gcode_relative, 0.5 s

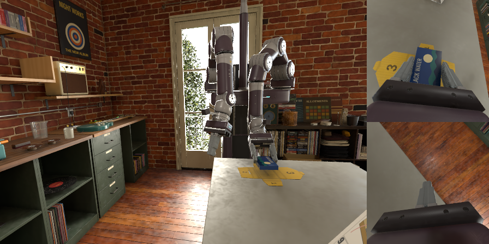R 508 -256 980, 40 -31 -86, -62 -79 0, 0. L 436 -30 920, 77 -4 -63, -6 -100 0, 68. Base. Camera 1190 -309 1211, -98 -7 -16, -7 100 -4

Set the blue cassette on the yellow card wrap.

T1 G91 G1 X0.0 Y0.0 Z0.0 A0.0 B0.0 C0.0 S0.1
T2 G91 G1 X-0.3 Y7.3 Z-31.7 A0.0 B0.0 C0.0 S59.0
